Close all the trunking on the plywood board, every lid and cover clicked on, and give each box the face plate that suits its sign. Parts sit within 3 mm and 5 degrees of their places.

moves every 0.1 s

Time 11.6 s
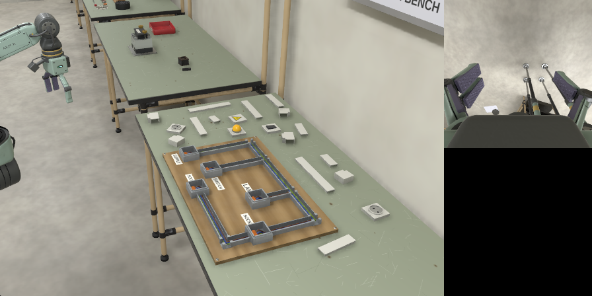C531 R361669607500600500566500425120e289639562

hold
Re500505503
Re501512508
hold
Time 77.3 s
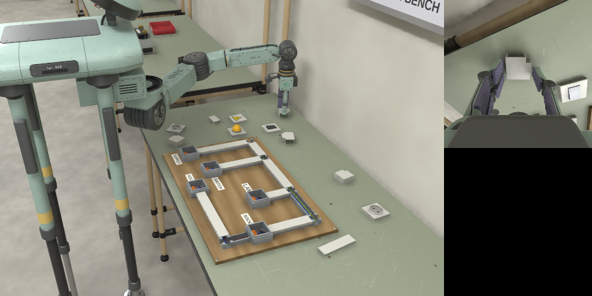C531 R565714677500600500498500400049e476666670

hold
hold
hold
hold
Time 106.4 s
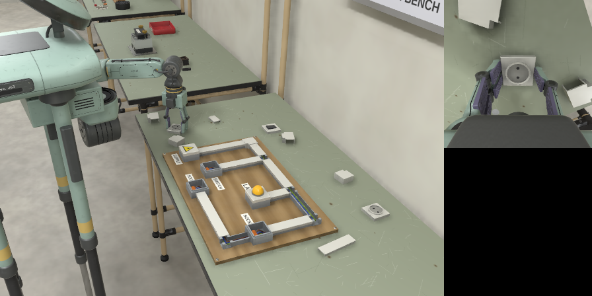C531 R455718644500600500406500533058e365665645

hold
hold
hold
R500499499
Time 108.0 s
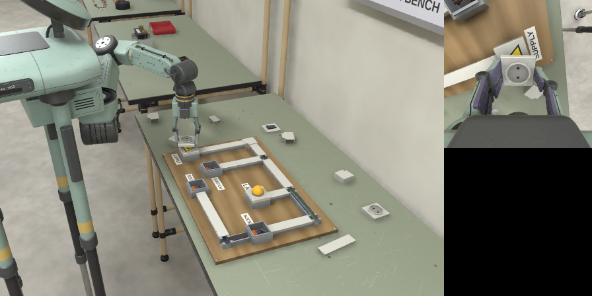C531 R470703591500600501400500499057e400643648

R515500439499489500500e570504498
R514500440499489499500e573505489
R513500441499489499500e570502482
R513500439499489500500e573504475
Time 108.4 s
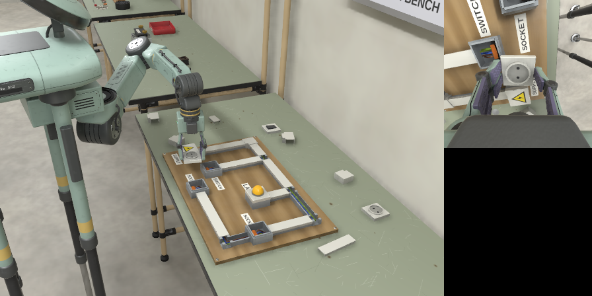C531 R475703565500600500402500482057e432643643

R513501441499489500500e570505467
R512503443499489500500e563506464
R509505455499491500500e545502469
R506506471499494499500
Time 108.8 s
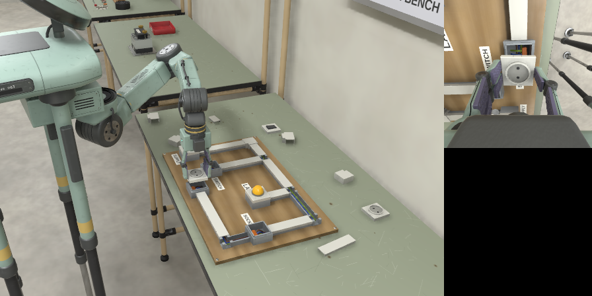C531 R480704541499600500405499468057e459645628

R503506487
R501507497
R500505501500500500500
hold
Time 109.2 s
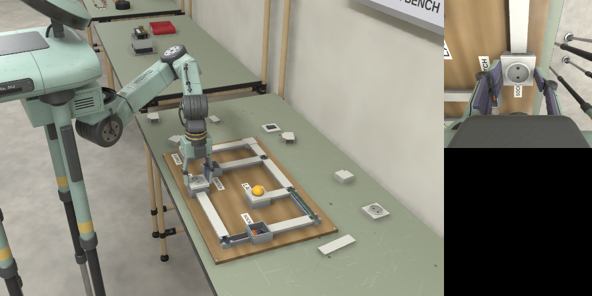C531 R481707538500600500406500465057e461645626

hold
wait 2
R500501500
R500503500
R500505499
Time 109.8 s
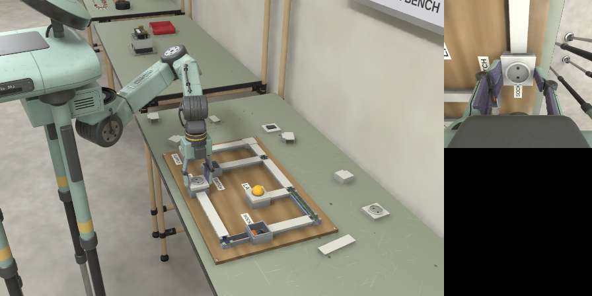C531 R481707538500600500406500465057e461645626

R500505499500500500510
R500503500500500500509
hold
hold
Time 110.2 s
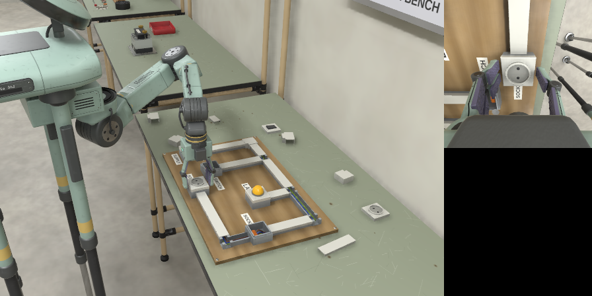C531 R481709538500600500406500465066e462646626

R500499500
R500493500
R500487500500500500495
R500489500
